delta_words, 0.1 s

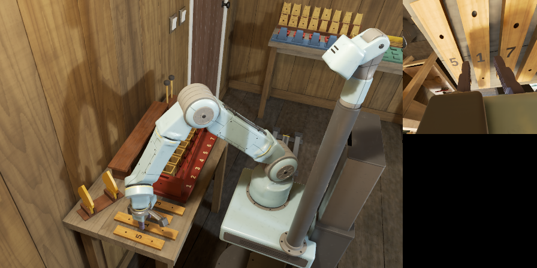R -155 942 669, 0 100 0, 32 0 95, 40. Base. Camera 979, 3 62 78, 100 -5 0

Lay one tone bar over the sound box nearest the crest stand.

R down 9 B500500500
